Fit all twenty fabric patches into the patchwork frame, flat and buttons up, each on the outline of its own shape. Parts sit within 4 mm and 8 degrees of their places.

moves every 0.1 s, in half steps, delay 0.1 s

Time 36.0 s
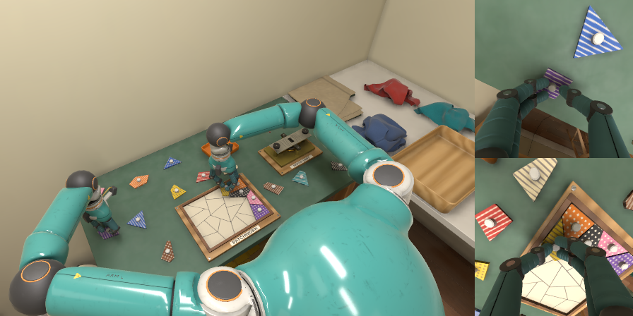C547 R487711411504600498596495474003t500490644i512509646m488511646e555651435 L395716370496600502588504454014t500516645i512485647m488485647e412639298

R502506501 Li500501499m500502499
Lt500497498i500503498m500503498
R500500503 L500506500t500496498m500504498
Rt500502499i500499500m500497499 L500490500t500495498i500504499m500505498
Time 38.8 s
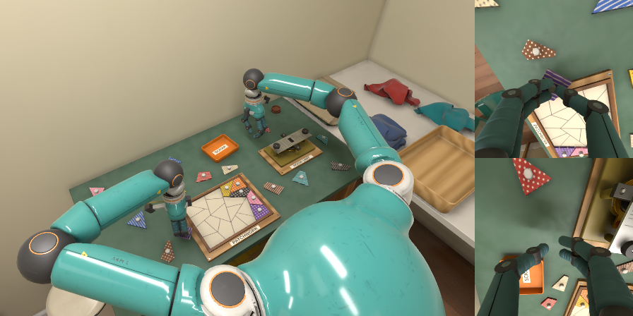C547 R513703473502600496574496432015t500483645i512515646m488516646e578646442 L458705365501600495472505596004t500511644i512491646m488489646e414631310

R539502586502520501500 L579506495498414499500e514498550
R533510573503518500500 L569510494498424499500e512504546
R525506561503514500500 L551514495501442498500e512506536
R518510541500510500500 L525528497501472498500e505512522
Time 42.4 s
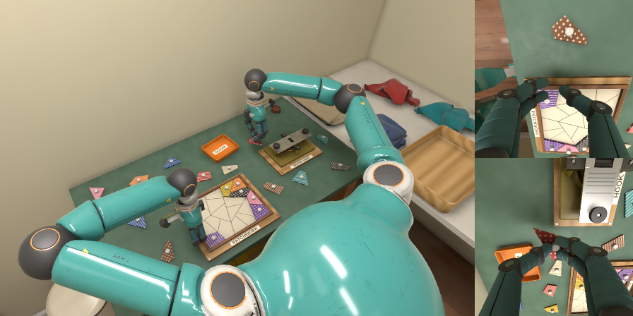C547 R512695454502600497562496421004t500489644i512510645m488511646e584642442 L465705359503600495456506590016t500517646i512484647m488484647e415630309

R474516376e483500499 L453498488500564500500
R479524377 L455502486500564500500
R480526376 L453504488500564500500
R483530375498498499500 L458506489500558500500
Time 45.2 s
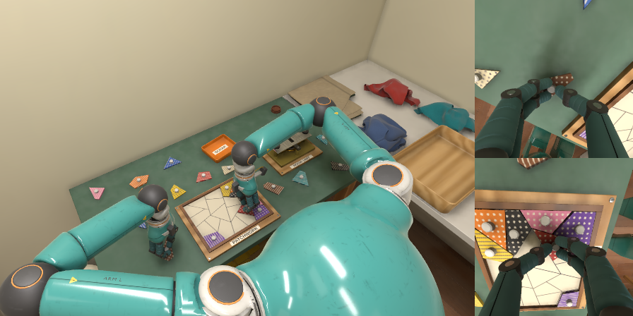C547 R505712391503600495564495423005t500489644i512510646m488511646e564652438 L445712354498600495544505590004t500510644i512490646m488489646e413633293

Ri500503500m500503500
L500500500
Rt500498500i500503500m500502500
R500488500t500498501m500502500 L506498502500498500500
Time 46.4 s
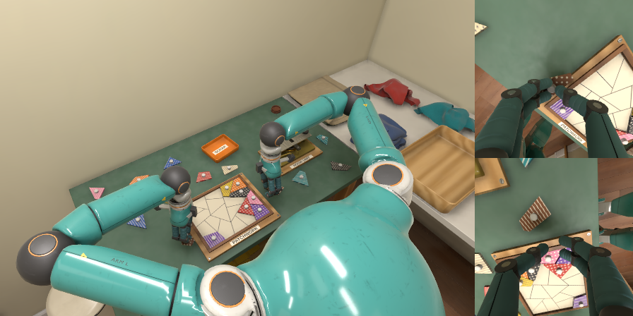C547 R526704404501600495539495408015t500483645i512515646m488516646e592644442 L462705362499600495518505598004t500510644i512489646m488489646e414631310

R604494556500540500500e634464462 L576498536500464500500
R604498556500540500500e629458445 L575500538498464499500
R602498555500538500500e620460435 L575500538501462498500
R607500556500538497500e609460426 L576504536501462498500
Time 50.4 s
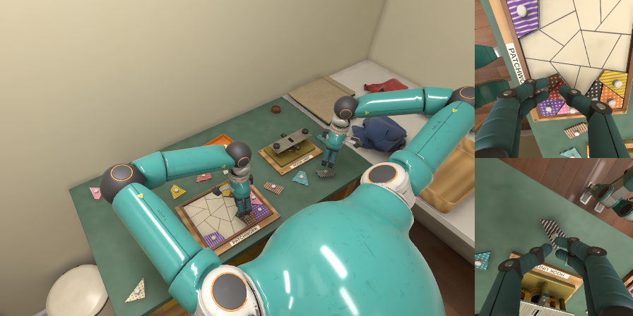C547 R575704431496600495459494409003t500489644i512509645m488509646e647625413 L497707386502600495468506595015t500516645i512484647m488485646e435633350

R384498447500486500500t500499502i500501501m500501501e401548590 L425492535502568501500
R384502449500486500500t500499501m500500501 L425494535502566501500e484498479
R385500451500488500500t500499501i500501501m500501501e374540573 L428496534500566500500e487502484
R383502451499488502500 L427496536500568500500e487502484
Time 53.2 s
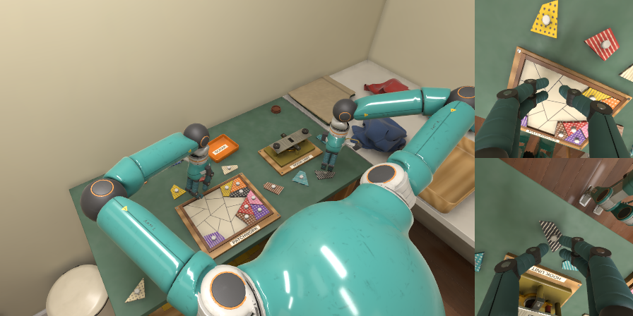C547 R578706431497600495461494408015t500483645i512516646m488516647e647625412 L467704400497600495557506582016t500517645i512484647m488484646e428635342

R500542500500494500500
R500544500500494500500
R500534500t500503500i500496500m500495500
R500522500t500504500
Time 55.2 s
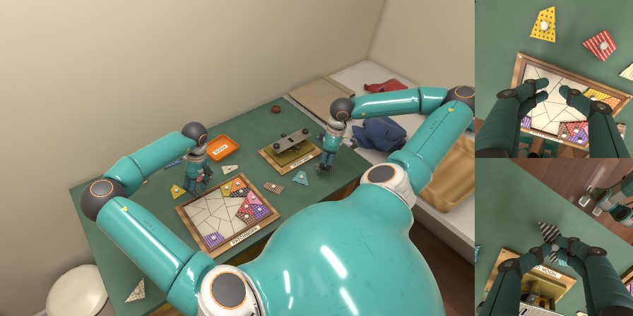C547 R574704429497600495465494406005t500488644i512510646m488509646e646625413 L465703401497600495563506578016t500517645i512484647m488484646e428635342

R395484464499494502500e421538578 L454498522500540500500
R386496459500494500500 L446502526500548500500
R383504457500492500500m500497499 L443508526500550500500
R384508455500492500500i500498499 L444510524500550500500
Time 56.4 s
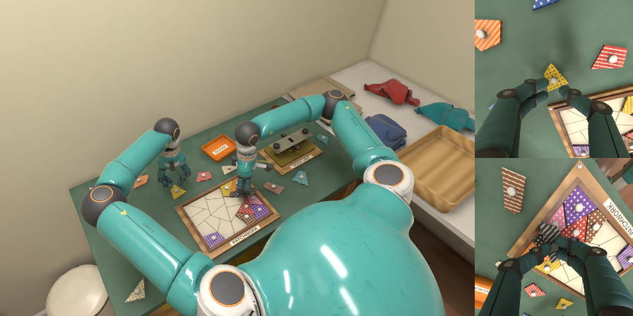C547 R502704401499600495481495402004t500488644i512510645m488509646e572647440 L443707411495600498597505522016t500517645i512484647m488484646e426640341

R455522482
R487528494
R500520500
hold
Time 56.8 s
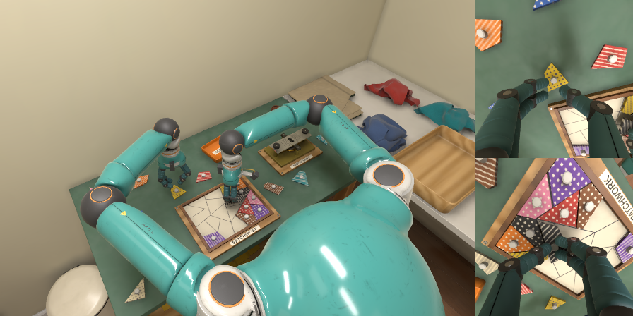C547 R494709398499600494482494402004t500488645i512510645m488509645e560649437 L443707411495600498597506522016t500517645i512484647m488484646e426640341

hold
hold
R502502501502496501500 L500522500
R500504503502494501500 L501542498
R499508502500496500500 L501546498
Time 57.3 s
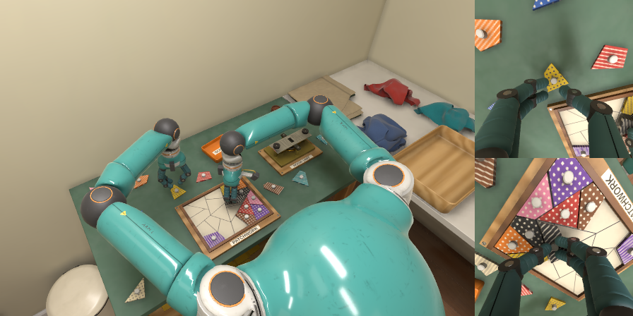C547 R494710398498600494483494402004t500488645i512510645m488509645e561650437 L443709411495600498597505522016t500517645i512484647m488484646e426641341

R500508500 L502534501t500496500i500505500m500504500
R501508498 L500524500t500495500
R502508501 L500514500i500505500m500504500
R502506501 Lt500499500i500501499m500501500
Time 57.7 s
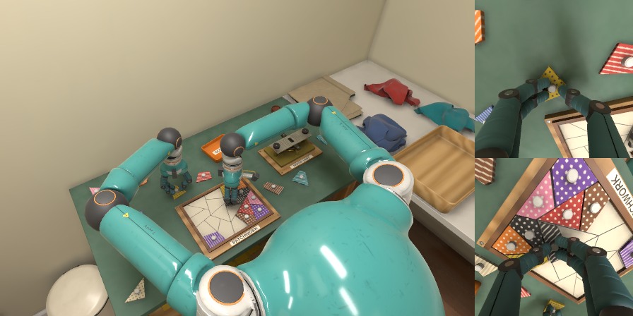C547 R494712398498600494485494401004t500488645i512510645m488509645e561651437 L444717411495600498597505522010t500514645i512487647m488486646e426645342

R503504503 L498508499500500500500t500498499i500503499m500503499
Lt500496498i500505498m500505498
R500500503t500502499i500498499m500498499 L498500499
Rt500501500i500499500m500499500 L498470499
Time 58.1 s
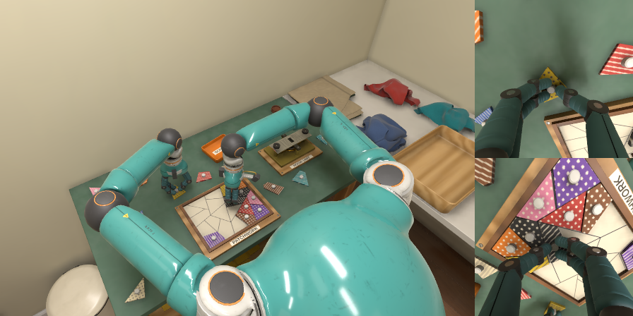C547 R495712399498600494485494401004t500488645i512510645m488509646e561651438 L444717411495600499597505522006t500511644i512489646m488487646e426645342

Rt500499500i500501500m500501500 L498440499
R500498500t500497500i500502500m500502500 L500450500t500496499i500502499
Rt500497500i500503500m500503500 L501482498
R500500500
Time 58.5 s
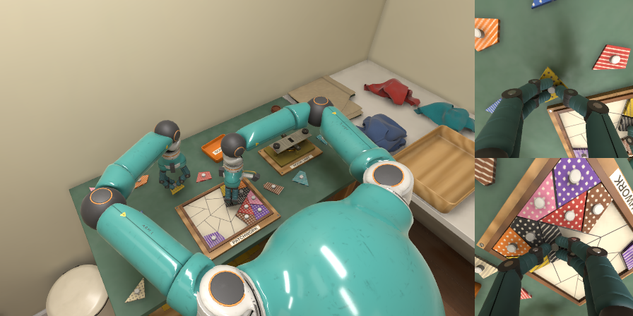C547 R494712399499600494485494401006t500487645i512510646m488510646e562651438 L443709411495600499597505522004t500510644i512491646m488488646e426641341

Ri500502500m500502500 L500500500
R500496500t500499500i500502500m500503500 L503500500
R500480500i500502501 L511494493500502500500
R504462508500504500500t500499501i500502501m500503501 L527486483e496486492
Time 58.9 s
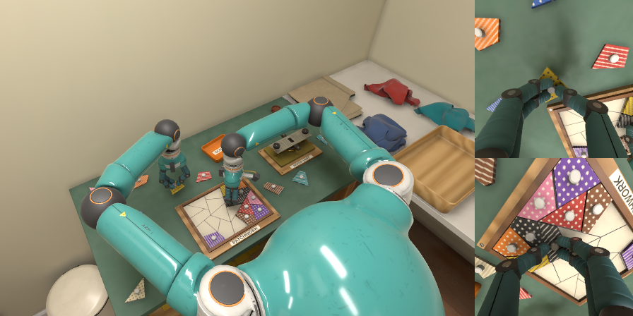C547 R495712399498600494485494401011t500485645i512513646m488513646e562651438 L444708411495600498597505522004t500510644i512490646m488488646e426641341

R513456544500516500500i500502501 L553484466500504500500e494480488
R523460583500532500500 L579488451500508500500e494480488
R531472605498540499500t500499500 L595492440500510500500
R532484603498538499500 L600494437500510500500
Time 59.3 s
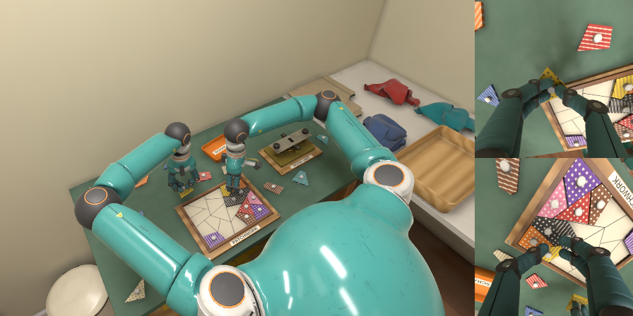C547 R497703408498600495473494404014t500484646i512515647m488515647e568646440 L455705404495600499598505518004t500510644i512490646m488488646e425637339

R524496581500530500500 L601496435498510499500
R515506551503520500500 L604498435498510499500
R507506523503510500500 L603504434498510499500
L600508437498510499500e529494537
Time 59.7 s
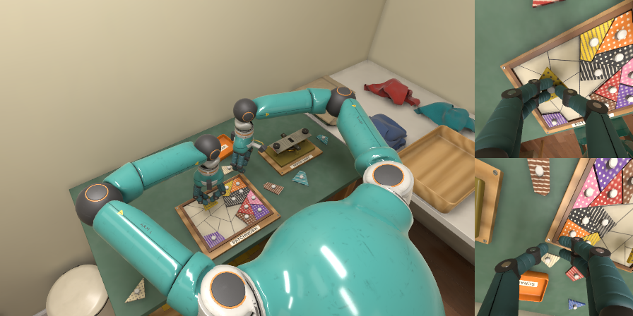C547 R502702426497600495452494413015t500483645i512515647m488515647e578645442 L477704390494600499599506511004t500510644i512490646m488488646e426636340

R499502502500500500500 L588512445498508499500
L571516454498506499500
R500502500 L540526473498504499500
L512528494
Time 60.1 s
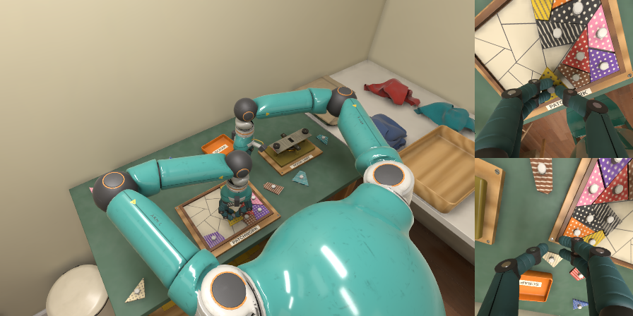C547 R502702427497600495450494413015t500483645i512515647m488515647e578645441 L497707378494600499600506505004t500510644i512490646m488488646e433636349

L500520500
hold
hold
hold
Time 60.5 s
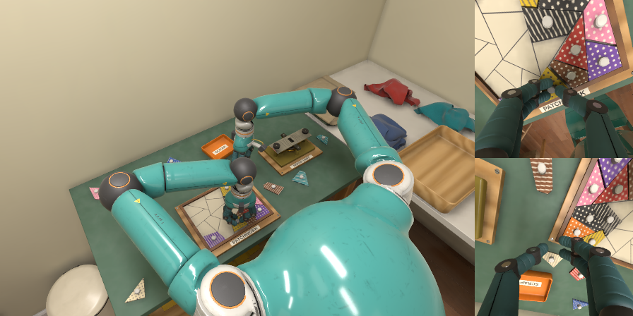C547 R502702427497600495450494413015t500483645i512515647m488515647e578645442 L498711377495600499600505504004t500510644i512490646m488488646e434639350

L500502500500502500500
L502504501
L503506500
L500508500
L500510500
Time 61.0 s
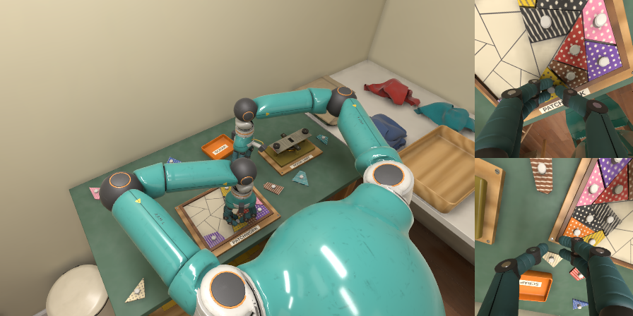C547 R502702427497600495450494413015t500483645i512515647m488515647e578645441 L499712377495600499600505503004t500510644i512490646m488488646e434639350

L500508500
L501506498
L503504500
hold
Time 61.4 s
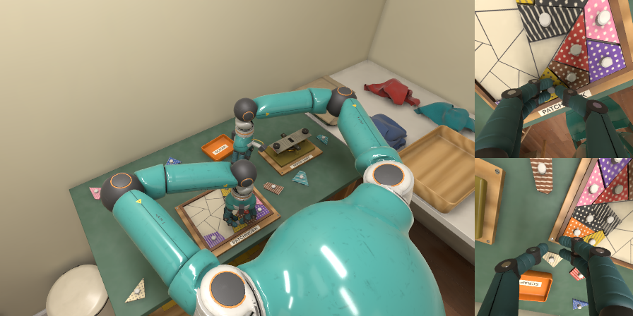C547 R502702427497600495450494413015t500483645i512515647m488515647e578645442 L499714377495600499600505503004t500510644i512490646m488488646e434640350

Lm500503500
L500498500t500499500i500501500m500501500
Lt500501500i500499500m500499500
Lt500502500i500498500m500498499
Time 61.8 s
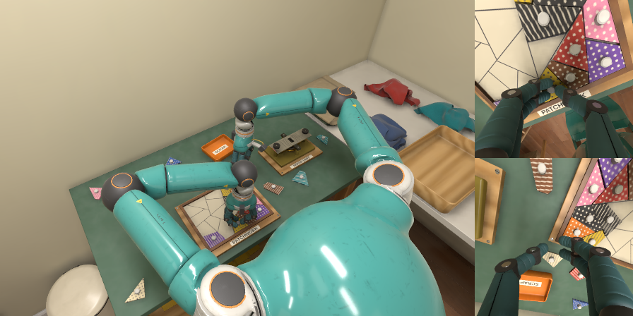C547 R502702427497600495450494413015t500483645i512515647m488515647e578645442 L499714377495600499600505503004t500510644i512490646m488487647e434640351

Lt500503500i500497500m500497500
Li500497500
Lt500502500m500498500
R498498499 L500496500t500503500i500497500m500499500
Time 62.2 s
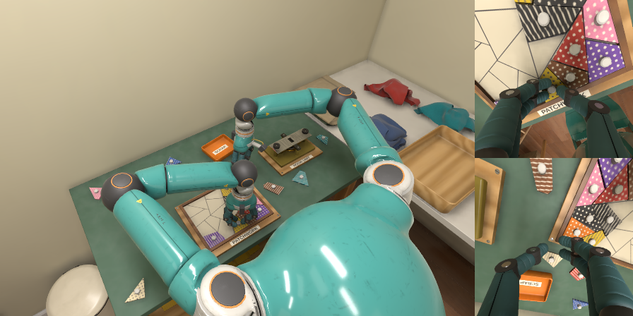C547 R502702427497600495450494413015t500483645i512515647m488515647e578645442 L499713377495600499600505503010t500513645i512488646m488485646e434640351

R490494500 L500480500
R479490501 L495464496500494500500t500503501
R460492501 L465468482500468500500
R445494501500498500500 L436480468500438500500e452478438
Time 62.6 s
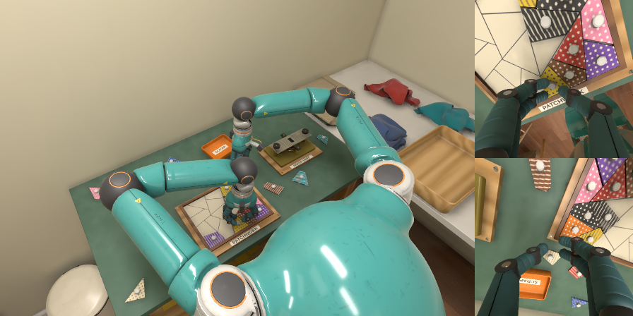C547 R500701427497600495450494413015t500483645i512515647m488515647e576645441 L499709376495600499600505505014t500516645i512485646m488484646e434638350

R429498502 L419488457500420500500e443478418
R419502504500498500500 L413490452500414500500e440486402
R415506503 L414492448500410500500i500499500e446486395
R416516502500498500500 L415494446500410500500e456490389
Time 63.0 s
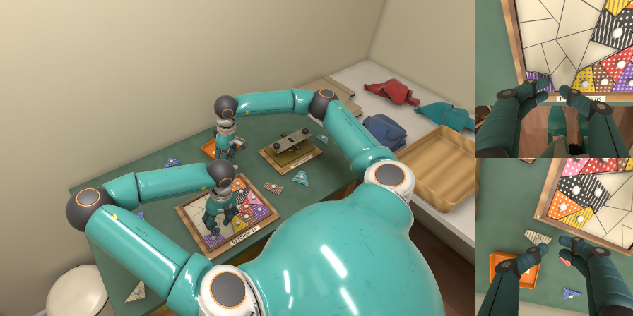C547 R485700428497600495452494413015t500483645i512515647m488515647e561645438 L483706368496600497582505556015t500517645i512485646m488484646e422634332

R425512503 L418492449500412500500e467488388
R442522502502498501500 L418498446497412500500e474488383
R460516501 L419498444499412502500
R476516501 L420500440499410502500
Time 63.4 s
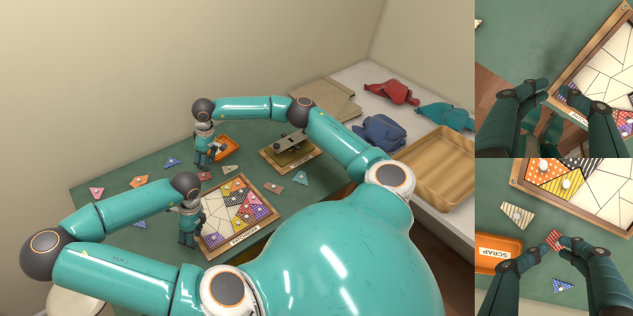C547 R469704428497600494453494412015t500483645i512515647m488515647e546647430 L464705356499600494529506596016t500517645i512484646m488484646e414631307

R489506501 L421500438500412500500
L424500438500414500500
L424502435499412502500
L425504437499412502500
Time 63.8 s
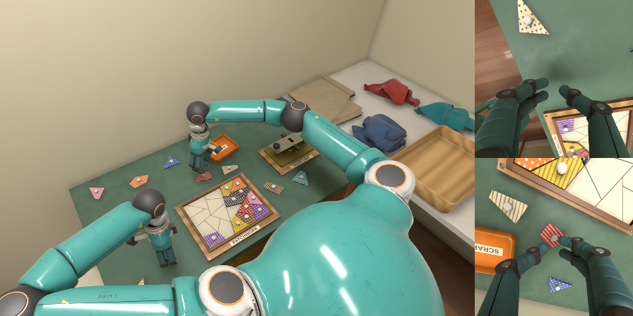C547 R465706428497600495453494412015t500483645i512515647m488515647e542648428 L449705344502600495470506595016t500517645i512484646m488484646e415629279

L430506438500416500500
L437508441500424500500
L451510452499442502500
L468510469499462502500
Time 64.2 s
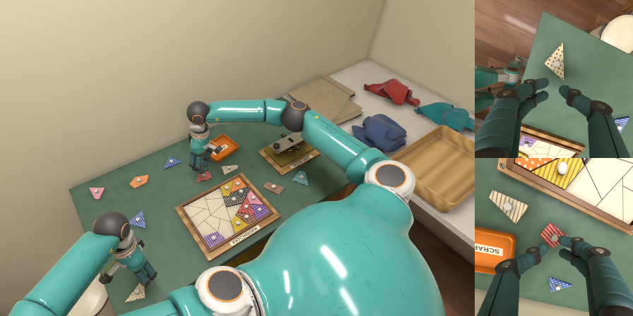C547 R465706428496600495453494412015t500483645i512515647m488515647e543648428 L432706328505600497414506551016t500517645i512484646m488484646e423627259

L484506485500480500500
hold
hold
hold
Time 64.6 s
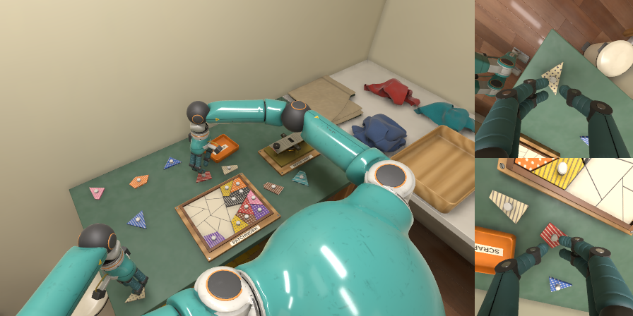C547 R465706428496600495453494412015t500483645i512515647m488515647e543648428 L428707324505600498406506535016t500517645i512484646m488484646e426626254

hold
R500520500500498500500
R500540500500496500500
R500544500
R500534500500498500500t500504500i500496500m500496500
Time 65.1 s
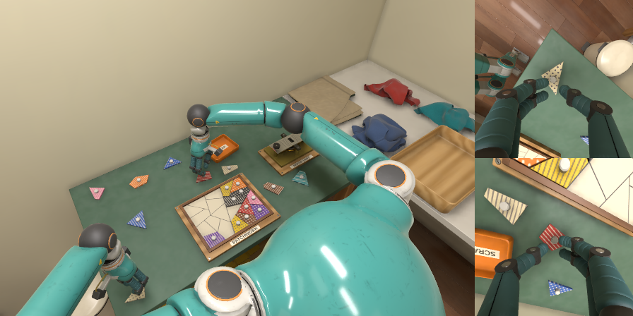C547 R465710428497600495454494411015t500483645i512515647m488515647e542651428 L428707324505600498407506535016t500517645i512484646m488484646e426626254

R500524500t500505500i500495500m500495500
R500514500t500505500i500495500m500495500
R500506500t500502499i500498499m500498499
Rt500504498i500496498m500496498
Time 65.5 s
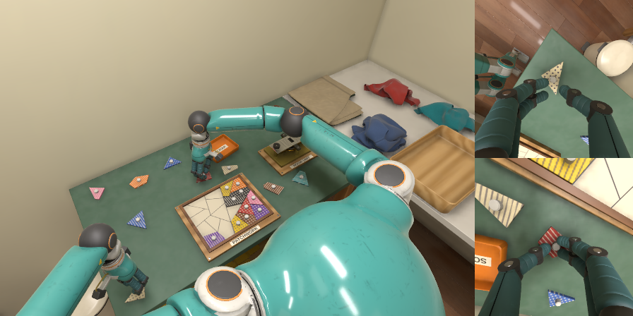C547 R465715428496600495455494411008t500487645i512512647m488512647e542653427 L428707324505600498407506535016t500517645i512484646m488484646e426626254

Rt500504498i500496498m500496498
R501498498t500504498i500496498m500495498
R500468500t500503499i500496499
R498438499
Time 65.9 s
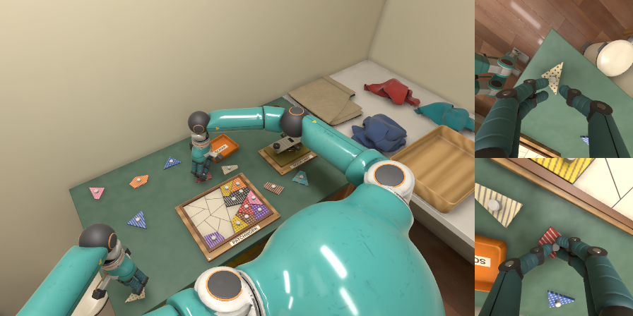C547 R465715428497600495455494411004t500489644i512511646m488511646e542653428 L428707324505600498407506535016t500517645i512484646m488484646e425626254

R498450499m500497499
Rt500504499
R502500501
hold
